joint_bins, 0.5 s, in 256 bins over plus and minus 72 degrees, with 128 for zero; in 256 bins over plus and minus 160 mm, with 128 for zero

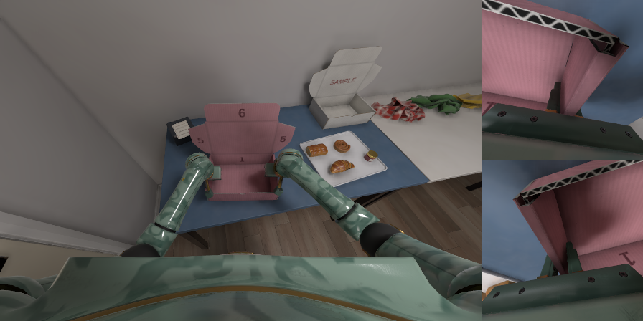R joints 24 21 -43 94 45 -93 70, 464 -142 40, 35 5 -94, 0 100 5, 16. L joints 13 2 -22 89 27 -96 53, 459 135 19, 33 0 -94, -2 100 0, 9. Torso joints 427. Base. Head 0 55. Camera 109 1 653, 57 0 -82, 0 -100 0

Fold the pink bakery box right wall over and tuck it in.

130 123 125 125 124 120 132 66 128 128 128 128 128 128 128 1 128 128 128 128 128 128
